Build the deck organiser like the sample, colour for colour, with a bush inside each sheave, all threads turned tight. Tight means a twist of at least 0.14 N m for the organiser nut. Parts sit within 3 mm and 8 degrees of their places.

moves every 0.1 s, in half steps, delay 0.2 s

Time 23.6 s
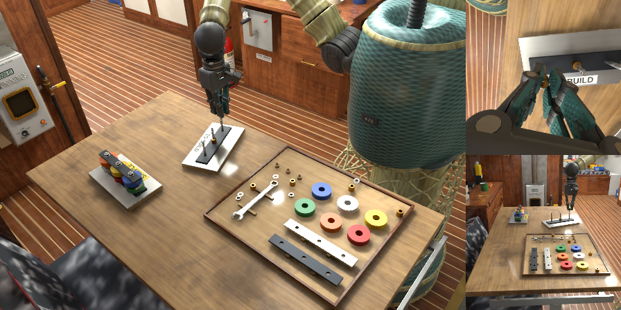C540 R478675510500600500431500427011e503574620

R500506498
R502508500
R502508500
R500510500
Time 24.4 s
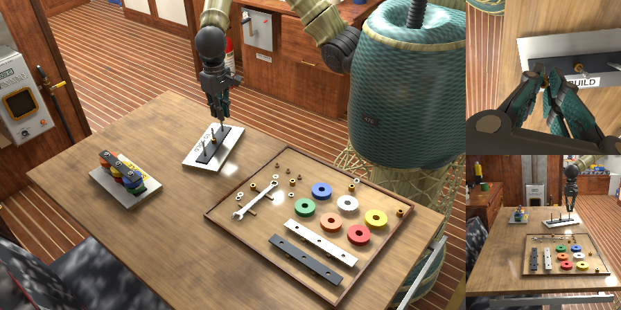C540 R478678510500600500431500427011e502574618

R502510500e494504499
R500510500e492506499
R500510500e494504497
R500510498e496502496
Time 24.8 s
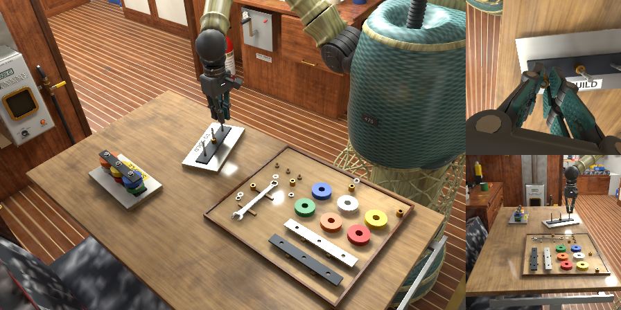C540 R478681510500600500431500427011e501575618

R502510498e496502496
R502510500e496502496
R500510500e496502498
R500510500e496502496
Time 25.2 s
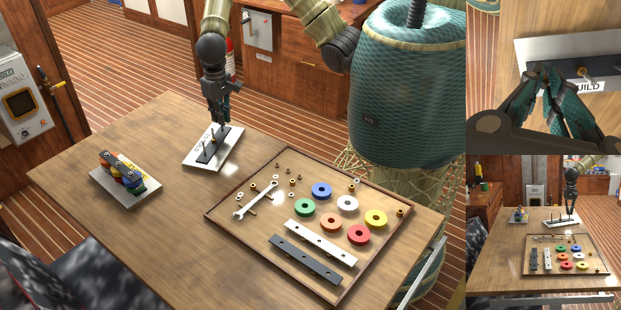C540 R478683510500600500431500427011e500575617

R500510500e496502496
R502510500e496502496
R502510500e496502496
R500510500e496502496
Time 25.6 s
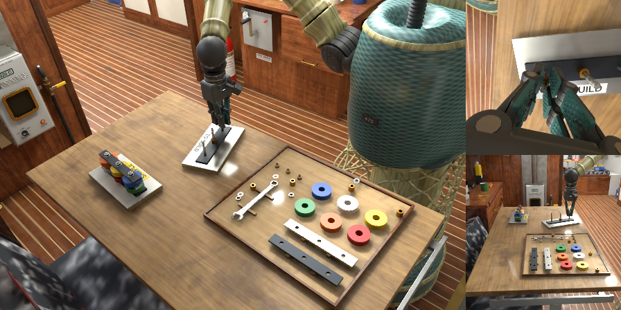C540 R478685510500600500431500427011e499575616

R500510498e496502496
R500510498e496502496
R502510500e496502496
R502510500e496502498
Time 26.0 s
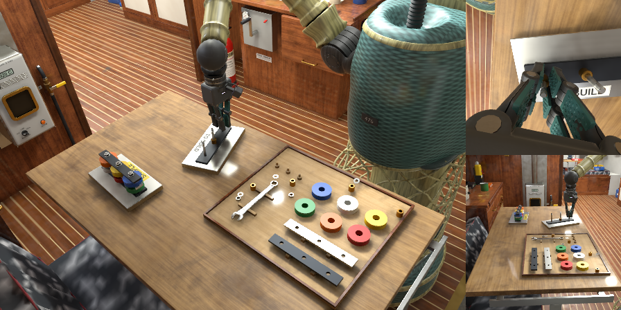C540 R478688510501600500431500427011e498576615

R500510500e496502498
R500510500e496502496
Re496502496
R500504498
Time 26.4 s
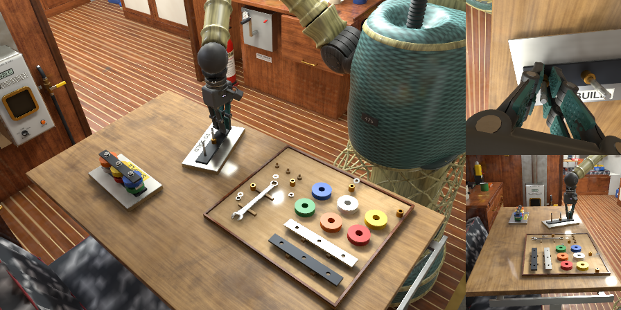C540 R478690510500600500431500427011e497576614

hold
hold
R500500500
hold
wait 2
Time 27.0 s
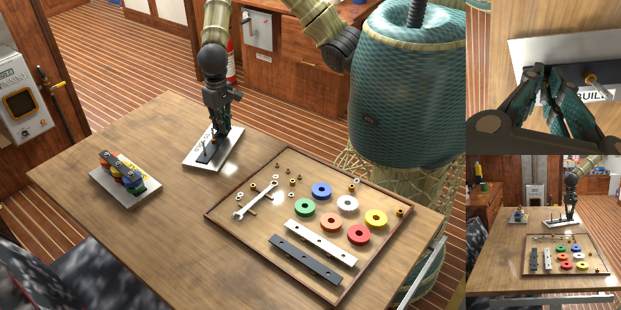C540 R478690510501600500431500427011e497576615

R500500498500500500513
hold
hold
hold
R502494500
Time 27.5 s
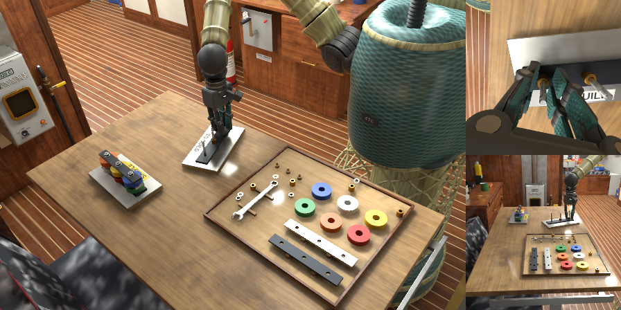C540 R478691510501600500431500427024e497576614

R502478500
R502456498e515490511
R504426496e524486518
R513418491502498500500e527482515
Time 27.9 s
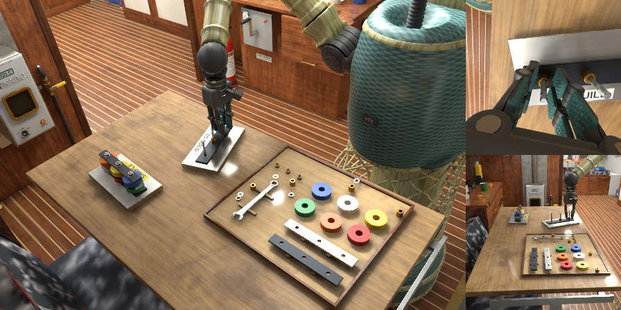C540 R478687510501600500431500428024e499575616

R528436477502496500500e523478494
R548462456500492500500e515474469
R572484439500488500500e509468445
R589496428500486500500e509466427
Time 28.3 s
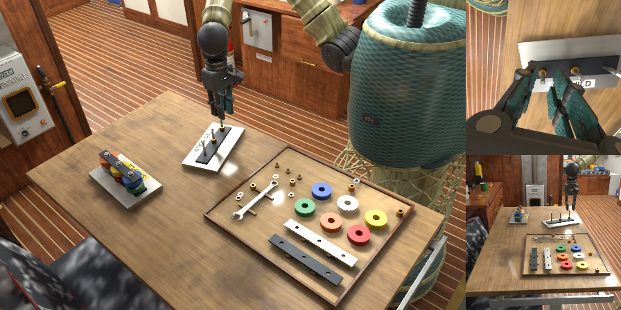C540 R482673506500600500433500426024e504570615

R596502421500484500500e510466415
R600502417500484500500e513466409
R600502417498484498500e513470407
R600500417498484498500e515474405
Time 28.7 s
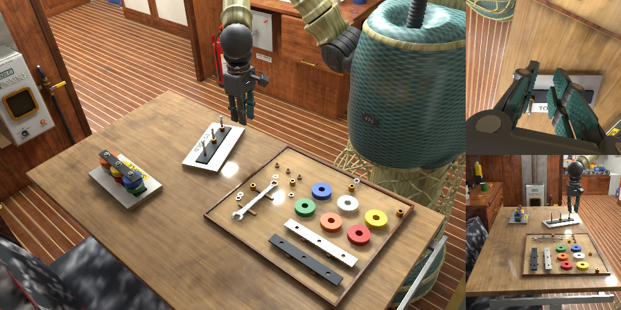C540 R501672491499600501441500419024e507562597

R600500417498484498500e519476403
R600500417498484498500e522480402
R603500415498484498500e526484400
R602502417498484498500e528488400
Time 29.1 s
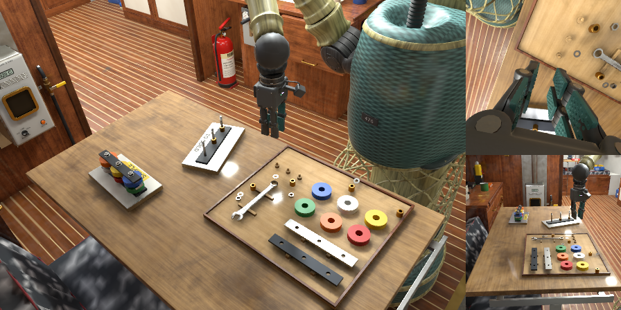C540 R523672473500600501451500413024e512556575

R600502417498484500500e530492400
R600500417498484500500e534494401
R600500417498484498500e538498401
R600502417498484498500e539502403
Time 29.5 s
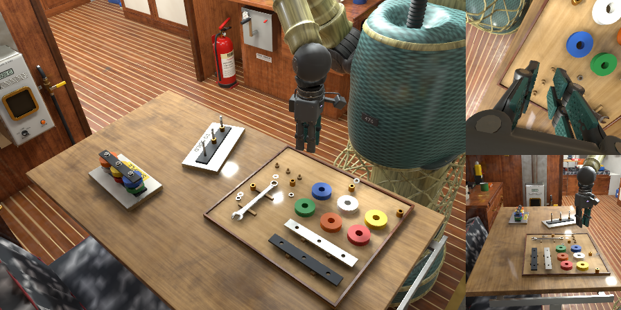C540 R544672455499600501462500407024e519553553

R600502417498484498500e541508404
R600510417500484498500e544512402
R600526417500484498500e547520392
R594546419498484500500e547526392
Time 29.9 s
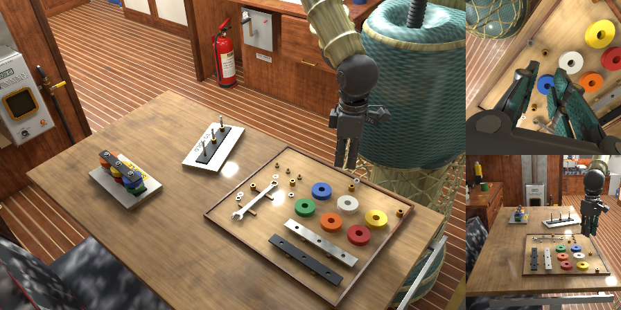C540 R566672438500600500473500404024e529555531

R585566428498486500500e546534394
R570570442498488498500e541534410
R546554462498492498500e528526438
R524532478e513516465
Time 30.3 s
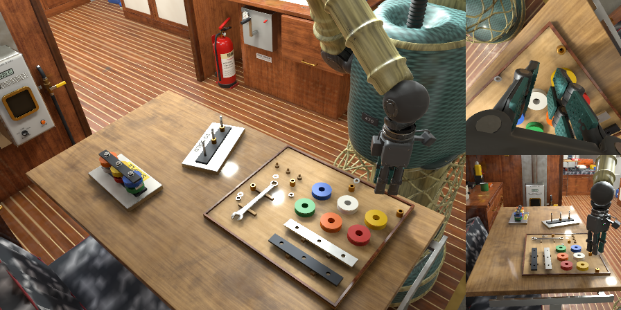C540 R586683422500600501484501401024e540561509

R509514491498498500500e503508486
hold
R500500500
hold
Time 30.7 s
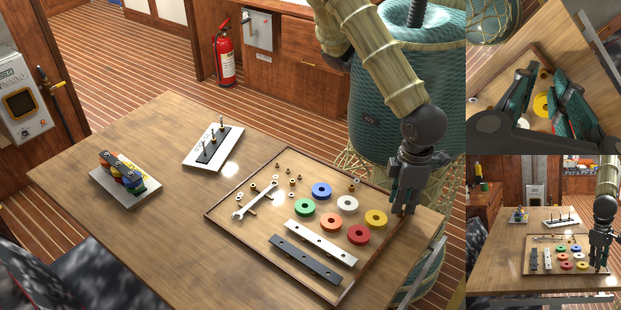C540 R590689418500600501487501401024e542563504

R500502500
R502506500
R504512502
R504520502
R502524500
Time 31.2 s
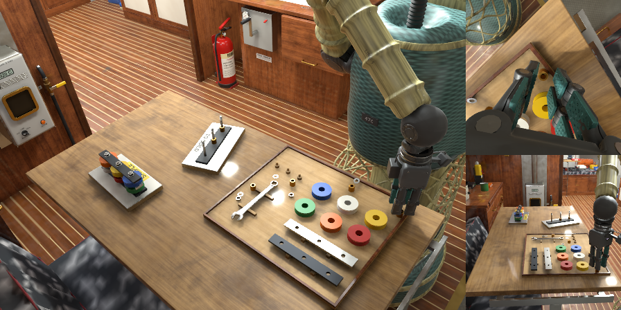C540 R591690418500600500487500401024e542564503

R500520498
R500512500
hold
hold
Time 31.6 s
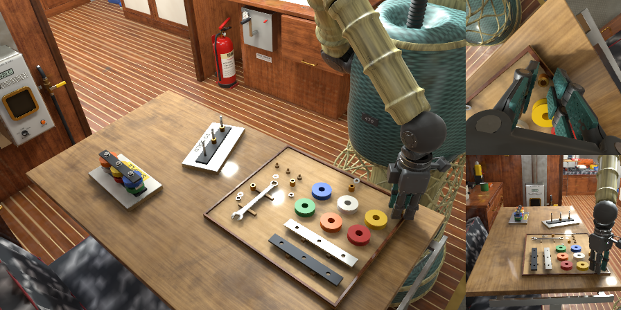C540 R591694418500600500487500401024e543565501

R500500500
hold
R500500500500500500484
hold
hold
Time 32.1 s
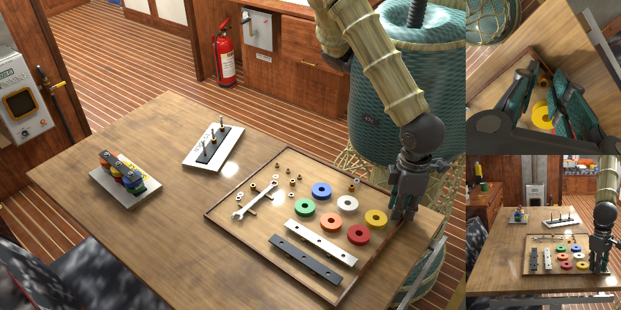C540 R591695418500600500487500401023e543565501

hold
R500492500
R500476500500500500497e491494513
R494452503500500500497e483486529
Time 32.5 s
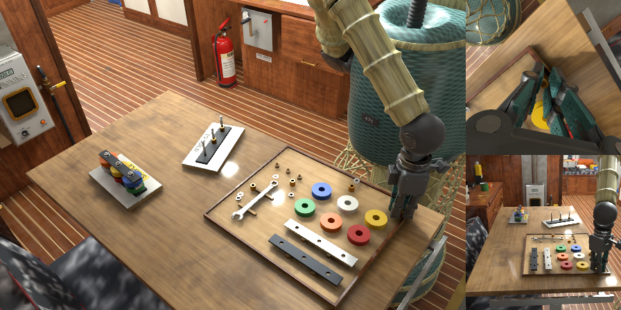C540 R591694418500600500487500401011e543564502

R477422512500500500497e473476552
R454408524500500500497e461470573
R426418537500500500497e446474583
R405444547500500500497e435484586
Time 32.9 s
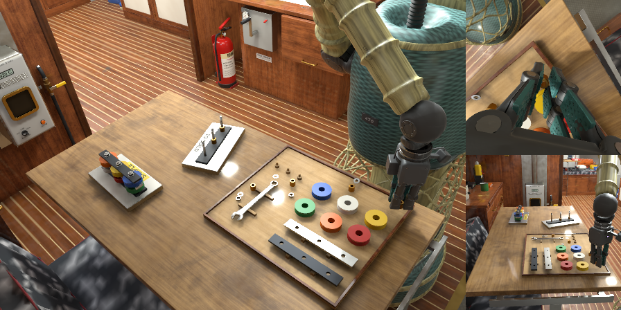C540 R587682419500600500487500401011e538560512

R392472554500500500497e430494584
R386492557502500500497e430502580
R384500557502500500504e432508578
R384502557e436512578
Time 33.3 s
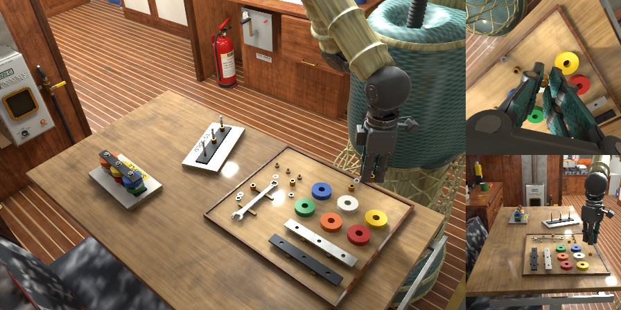C540 R567671430500600499487499401011e523558531

R384502559e440514579
R384500559e442516581
R384500557e446520579
R384502557e450522580
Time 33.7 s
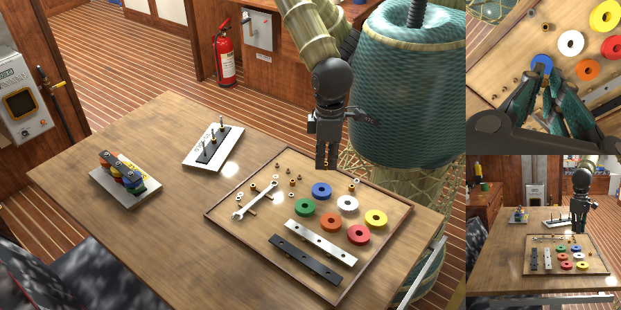C540 R542671443501600499487499401011e508561549

R384502557e454526578
R384500557e456528578
R382500559e458530576
R384502559e465530573
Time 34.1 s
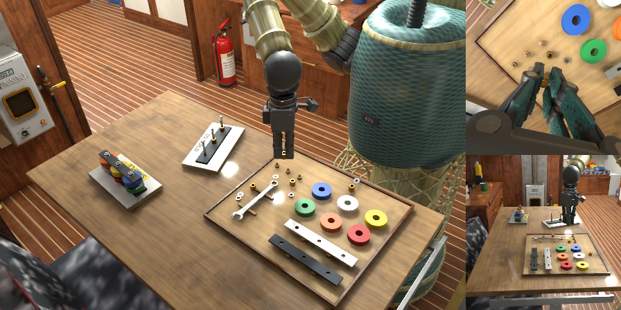C540 R516671455501600499487499401011e497567567

R384502557e467532569
R384500557e471534568
R386500555e474536562
R392502554e477534554
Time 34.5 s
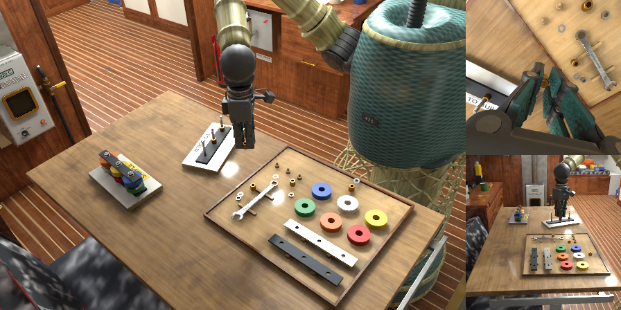C540 R491671468501600499487499401011e490575583

R409502545e482528542
R431506531502500502500e485522527
R458514518
R481518508
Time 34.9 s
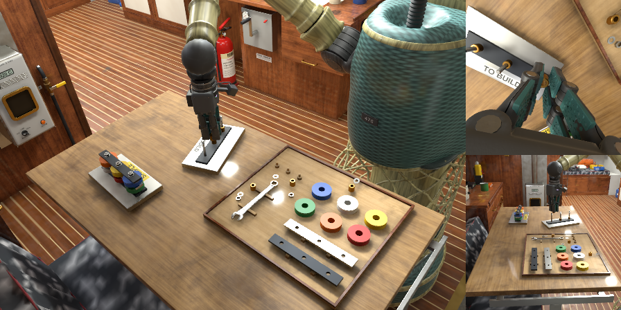C540 R470672478501600499487499401011e485582594

hold
R500502500
hold
hold
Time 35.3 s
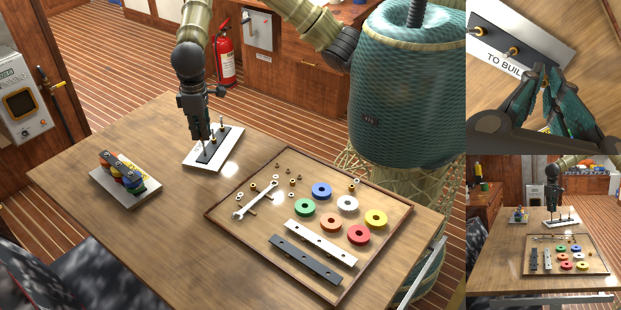C540 R466674480500600500487500401011e484583594

hold
R502502500
R502504500
R500508500
R500510500
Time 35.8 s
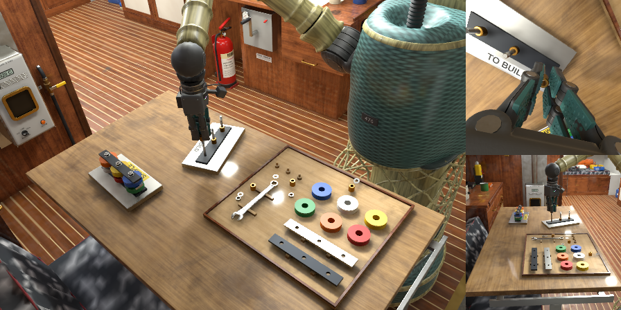C540 R466675480500600500487500401011e484583594

R500510500
R500510498
R500510498
R500512500
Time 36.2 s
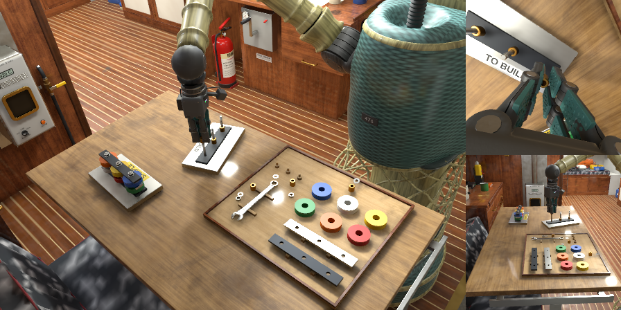C540 R466677480500600500487500401011e484583593

R500510500
R500512500
R500516500
R500520500e492510499
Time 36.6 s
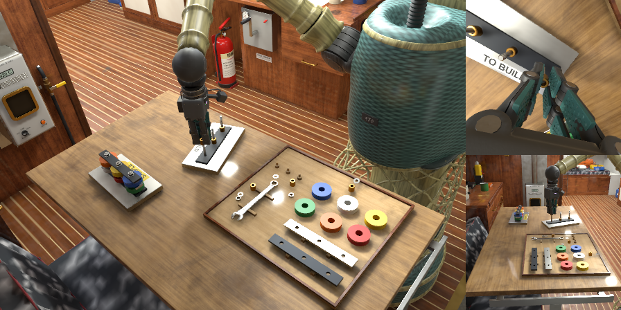C540 R466678480500600500487500401011e484583593

R500500500
hold
hold
hold
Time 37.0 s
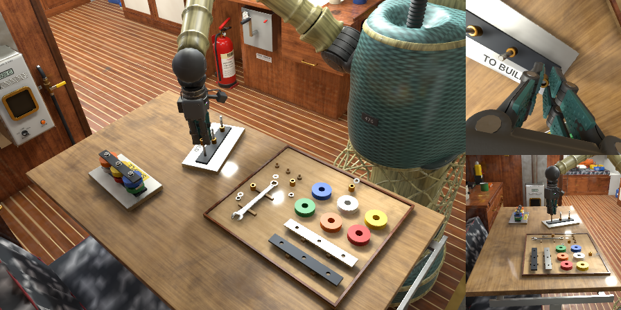C540 R466679480500600500487500401011e483584593

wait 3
R502498500
hold
R502502500
R502508500
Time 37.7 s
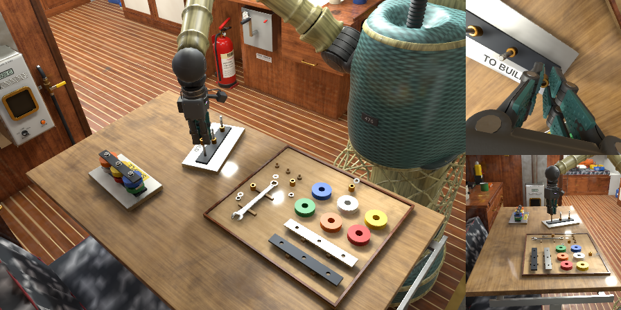C540 R466678480500600500487500401011e484583593

R502512500
R500510500
R500510498
R502510498
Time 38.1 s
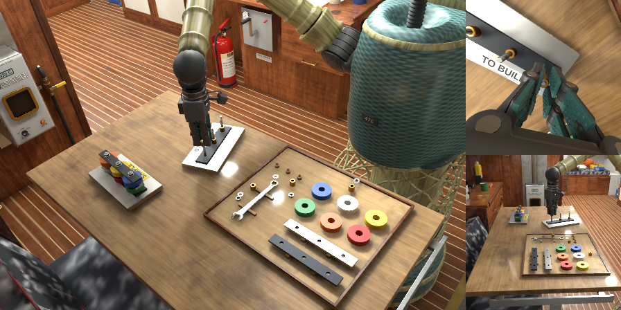C540 R466680480500600500487500401011e483584593

R502510500
R500510500
R500510500
R502510500
